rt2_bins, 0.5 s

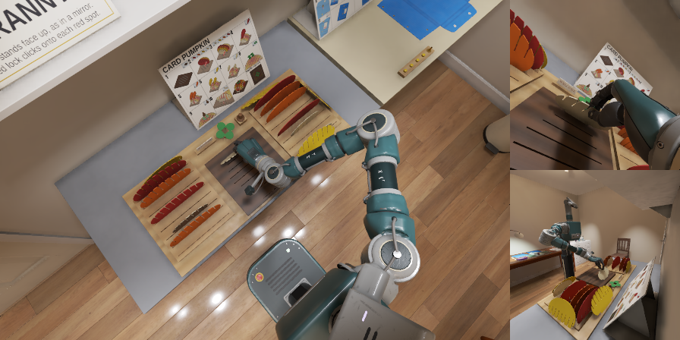R 572 -153 109, 47 -1 -88, 88 4 47, 0, tips 15 42 124, 24 54 125, 7 53 125, -10 43 56, -22 41 51. Base. Camera 271 44 1082, 20 -19 -96, -65 -76 1

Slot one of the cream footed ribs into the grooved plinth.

0 149 128 127 128 173 128 255 128 128 128 128 128 128 128 127 127 128 128 128 128 128 128 128 128 128
